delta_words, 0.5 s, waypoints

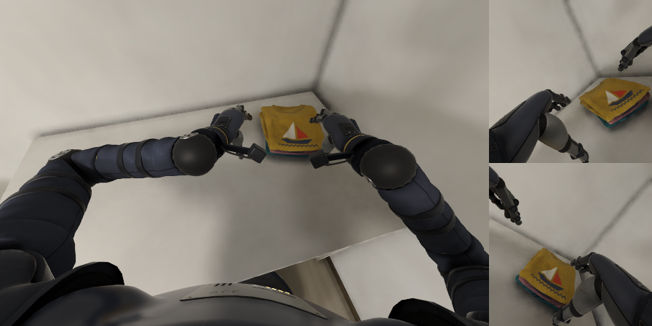R 199 374 347, -7 90 44, -3 -44 90, 96, tips 15 -9 124, 21 104 125, 4 103 125, -12 102 122, -28 102 104. L -1 370 357, 27 88 38, -16 44 -89, 96, tips 15 9 124, 21 -103 125, 4 -103 126, -13 -100 122, -27 -99 105. Base. Head 6 54. Camera 534, 0 81 58, 100 0 0

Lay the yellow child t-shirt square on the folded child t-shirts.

R left 43 up 21 near 6 tipnear 4 ccw 3 tipright 1t500497500i500502500m500503500r500505499l500502499 L left 62 up 26 away 18 tipnear 2 cw 1t500503499i500497499m500497500r500494500l499495497 B500500500
